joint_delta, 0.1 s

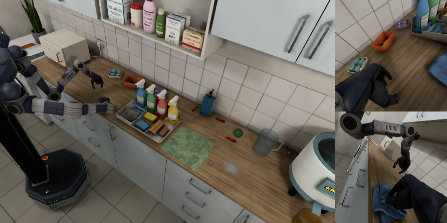R joints 27 86 -127 61 2 52 69, 525 -37 48, -2 39 -92, -3 92 39, 0, tips 15 38 126, 16 54 126, 7 44 71, -10 40 63, -21 39 57. L joints -21 31 31 96 -6 -93 3, 539 184 75, -8 -23 -97, -98 -18 13, 28, tips 15 -17 124, 15 -76 125, 7 -43 74, -10 -40 66, -21 -39 60. Torso joints 637. Base. Camera 422 -1304 1197, 34 63 -70, 91 -41 7

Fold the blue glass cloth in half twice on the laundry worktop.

R511516500533506459517500t501519493i503483493m500500497r500500498l501500497 L500500500501500500500501t500500500i500500500m500500500r500500500l501500499 B500500500
